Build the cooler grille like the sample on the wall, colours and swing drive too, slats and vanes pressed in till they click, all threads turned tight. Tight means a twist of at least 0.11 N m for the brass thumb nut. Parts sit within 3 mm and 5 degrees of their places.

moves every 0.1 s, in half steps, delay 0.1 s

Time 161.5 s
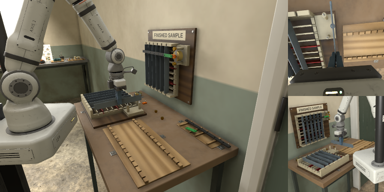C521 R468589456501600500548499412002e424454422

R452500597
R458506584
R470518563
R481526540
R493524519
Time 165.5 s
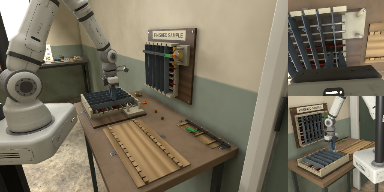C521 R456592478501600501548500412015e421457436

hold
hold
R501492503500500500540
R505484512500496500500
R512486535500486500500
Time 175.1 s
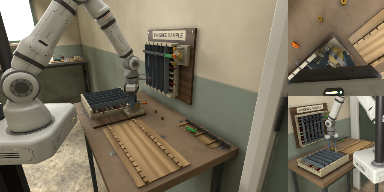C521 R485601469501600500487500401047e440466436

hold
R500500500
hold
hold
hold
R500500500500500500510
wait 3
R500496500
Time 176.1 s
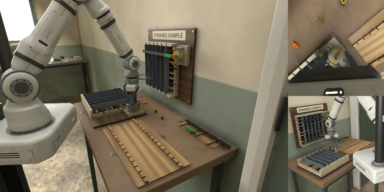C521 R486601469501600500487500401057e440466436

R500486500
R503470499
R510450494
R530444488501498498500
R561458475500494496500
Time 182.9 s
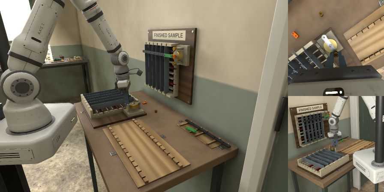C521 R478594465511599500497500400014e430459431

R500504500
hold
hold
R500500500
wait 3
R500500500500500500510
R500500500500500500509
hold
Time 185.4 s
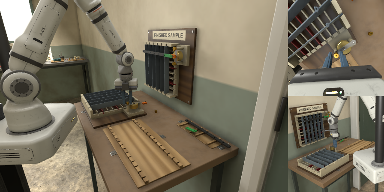C521 R478594465500600500599500516023e433461431

R500500500501394498500
R500500500501394498500
R498498499500394500500
R500500500498392499500
R500500500500392500500
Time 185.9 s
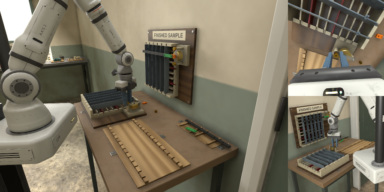C521 R478594465500600500550500587023e433460431

R500500500500394500500
R501500498500404500500
R500500500500426500500
R500500500500454500500
R500500500500478500500
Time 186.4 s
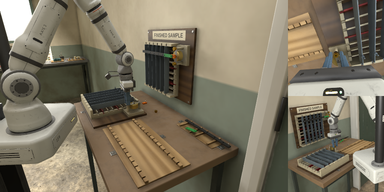C521 R478595465500600500464500593023e433460431

hold
hold
R500498500500502500489
R500498500500508500500
R500500500500536500500
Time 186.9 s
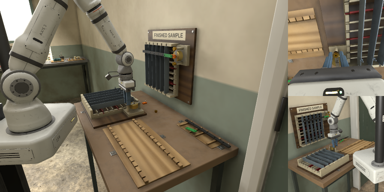C521 R478594465500600500456500590018e433461431

R500500500500568500500
R499500502500592500500
R499500502500606500500
R500500500500612500500
R500500500500614500500
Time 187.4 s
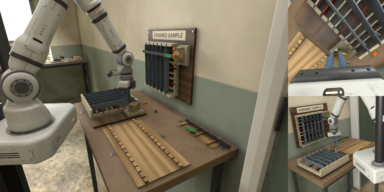C521 R478594465500600500528500596015e433460431

R499500502500614500500
R499500502500612500500
R499500502500612500500
R500500500500612500500
R500500500500612500500
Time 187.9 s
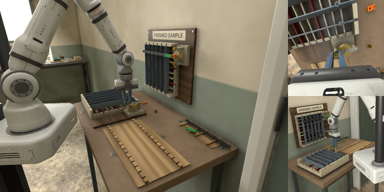C521 R478594465500600500599500514015e433460431

R500500500500614500500
R500500500500614500500
R500500500500612500500
R500500500500612500500
R500500500500612500500
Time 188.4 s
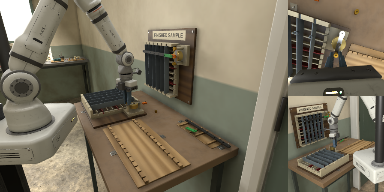C521 R478594465500600500569500428015e433461431

R499500502500614500500
R499500502500614500500
R499500502500612500500
R499500502500612500500
R499500502500612500500
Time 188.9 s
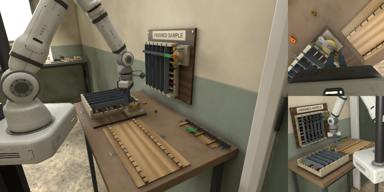C521 R478595465500600500463500407015e433461431

R499500502500612500500
R499500502500614500500
R500500500501614498500
R500500500501612498500
R499498502500612500500
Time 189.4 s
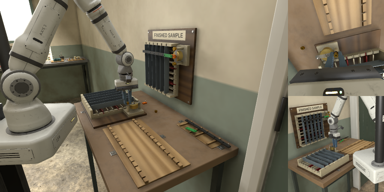C521 R478595465501600500401501485015e433460431

R499498502500612500500
R499498502500608500500
R500498500500586500500
R500498500500558500500
R500498500501530498500
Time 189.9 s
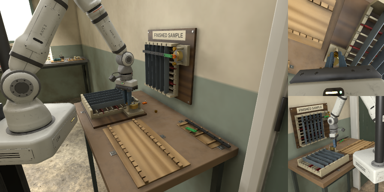C521 R478595465500600500421500561015e433461431

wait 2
R499498502500500500500
hold
R499498502500500500508
hold
R500498500500480500500
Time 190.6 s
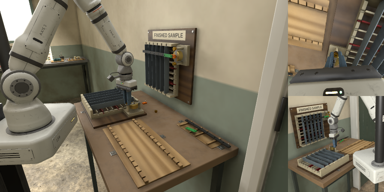C521 R478595465501600500427500568015e433460431

R500498500500446500500
R498500499500418500500
R498502499499400502500
R500500500499390502500
R500500500500388500500
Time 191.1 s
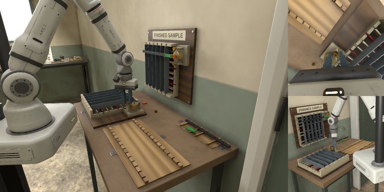C521 R478594465500600500402500520023e433460431

R500500500500388500500
R500500500500386500500
R500500500500386500500
R500500500500388500500
R500498500500388500500
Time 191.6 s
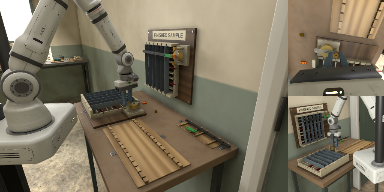C521 R478595465501600500442501419023e433460431

R500498500499388502500
R500500500499388502500
R500500500500386500500
R500500500500386500500
R498500499500388500500
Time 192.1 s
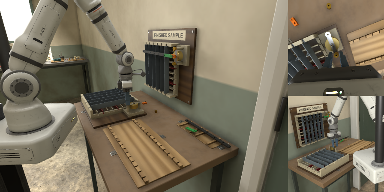C521 R478594465500600500541500409023e433460431

R500500500500388500500
R500500500500388500500
R500498500500388500500
R500500500500386500500
R500500500500386500500
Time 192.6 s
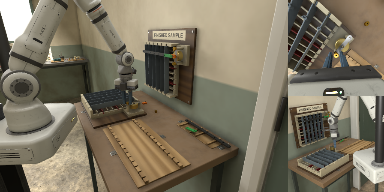C521 R478594465500600500598500479023e433460431

R500500500500388500500
R500500500500388500500
R500500500500388500500
R500500500500388500500
R498498499500386500500
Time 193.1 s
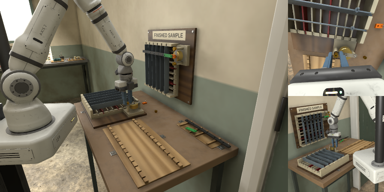C521 R478595465500600500559500580023e433461431

R498498499500386500500
R500500500500388500500
R500500500500402500500
R500500500500428500500
R500500500500456500500
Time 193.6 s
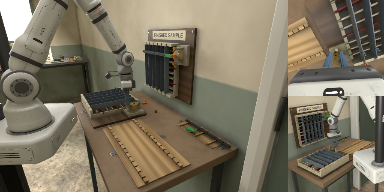C521 R478595465500600500473500596023e433461431

R500500500
hold
hold
R500500500500500500489
R500500500500506500500
R500500500501536498500
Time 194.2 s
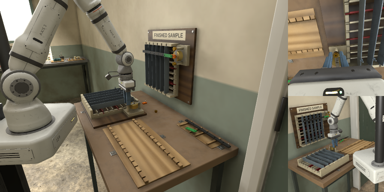C521 R478595465500600500455500589023e433461431

R499498502501568498500
R500498500500592500500
R500498500502608501500
R500498500500612500500
R500498500500612500500
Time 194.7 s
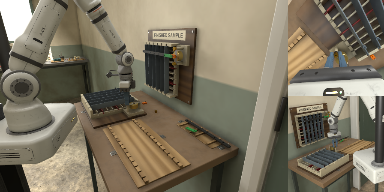C521 R478595465500600500528499596015e433460431

R500498500500612500500
R500498500500614500500
R500498500500614500500
R500498500500612500500
R500498500500612500500
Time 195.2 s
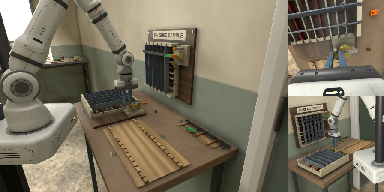C521 R478595465500600500594500534015e433461431

R500498500500612500500
R500498500500612500500
R500498500500614500500
R500498500500614500500
R500498500500612500500
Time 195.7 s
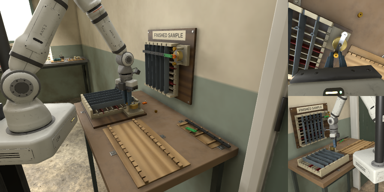C521 R478595465500600500577500436015e433461431

R499498502500612500500
R499498502500612500500
R499498502501612498500
R499498502501614498500
R499498502500614500500
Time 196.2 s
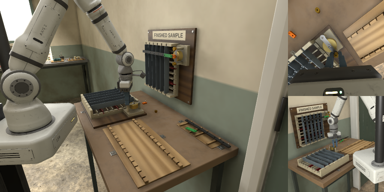C521 R478595465500600500484500401015e433461431

R499498502502612501500
R499498502500612500500
R499498502500612500500
R499498502501612498500
R500498500501612498500
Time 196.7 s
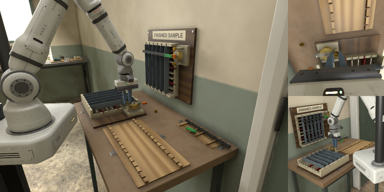C521 R478595465500600500406500465015e433461432

R500498500500612500500
R498498499500608500500
R498498499500586500500
R498498499500558500500
R498498499500530500500
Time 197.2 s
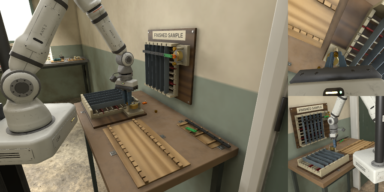C521 R478595465500600500417500556015e433461431

hold
R498498499500502500500
hold
hold
R500498500500500500510
R500498500500494500508
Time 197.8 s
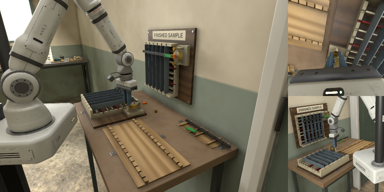C521 R478595465501600500426500567015e433460431

R500498500500464500500
R500500500500430500500
R500500500500406500500
R498500499500394500500
R498500499500390500500
